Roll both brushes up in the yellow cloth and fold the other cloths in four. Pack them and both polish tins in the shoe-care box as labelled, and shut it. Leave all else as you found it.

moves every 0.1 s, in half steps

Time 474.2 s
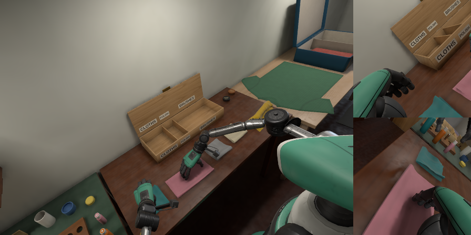C541 R491723386500600500418500443096t516489623i521605625m504605625r487606621l472602603e588650392 L441692346489593536529537412069t515495624i521411626m504411626r487410622l473408608e461641225

R502504498500506500500
R503504497500510498500m500500499
R503504495500514498500
R503502495500518498500
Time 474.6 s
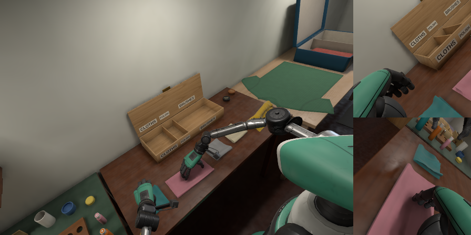C541 R491723385500600500414500449096t515489623i521605625m504606624r487606621l472602603e589649393 L441692346489593536529537412069t515495624i521411626m504411626r487410622l473408608e461641225

R506502493500520498500
R508502494500524500500m500500501
R508502492500528500500m500499501e510466509
R509502490500530498500e505458505
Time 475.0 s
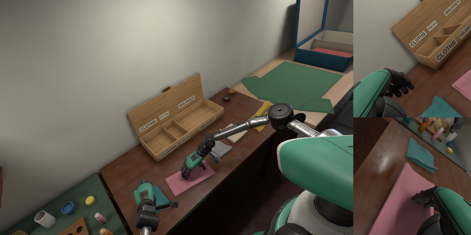C541 R492723384500600500407500463096t515489623i521605625m504607625r487606621l472602603e592645395 L441692346489593536529537412069t515495624i521411626m504411626r487410622l473408608e461641225

R507502489500532498500m499498501
R507502489500534498500m499497501
R509502488500536500500
R511502488500538498500
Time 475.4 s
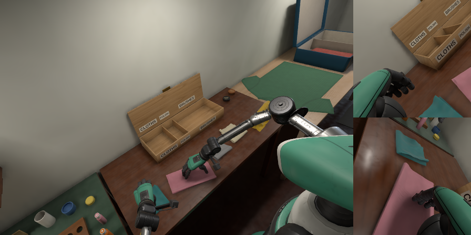C541 R494723382500600500401500489096t515488623i521605625m504607625r487606621l472602603e592636395 L441692346489593536530537412069t515495624i521411626m504411626r487410622l473408608e461641225

R511502486498540498500m499496501e500484500
R509502486498540498500e509512504
R509504486498540500500e511524505
R511504488500542500500m500496501
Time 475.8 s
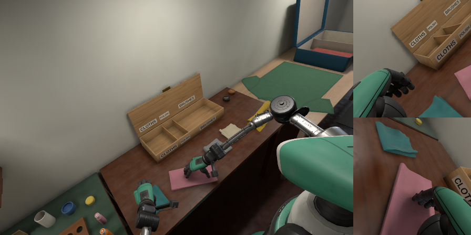C541 R496723379500600500401500516096t515488623i521605625m503606625r487606621l472602603e593635395 L441692346489593536529537412069t515495624i521411626m504411626r487410622l473408608e461641225

R511502488500542498500
R509502486500542498500
R509502486498542498500
R509502486498540498500m501497501
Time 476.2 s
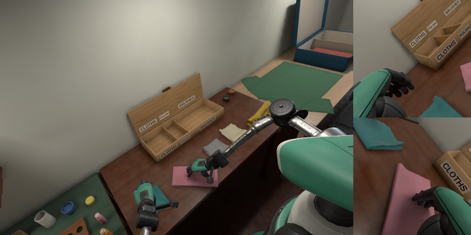C541 R497723377500600500409500541096t515488623i521605625m504605625r487606621l472602603e593639395 L441692346489593536530537412069t515495624i521411626m504411626r487410622l473408608e461641225

R509502488498538498500e481510494
R509504488500538498500e479508493
R509504488500536498500e479510493
R509502488498534498500e479512491
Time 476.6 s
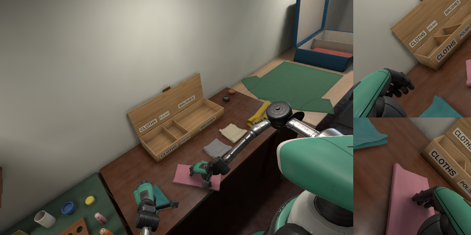C541 R499723374499600501424499565096t515488623i521605625m505605626r487606621l472602603e590641394 L441692346489593536529537412069t515495624i521411626m504411626r487410622l473408608e461641225

R509502490498532498500m499498500e479512491
R509504490498530498500e479510491
R506504491498524498500
Rm499498500
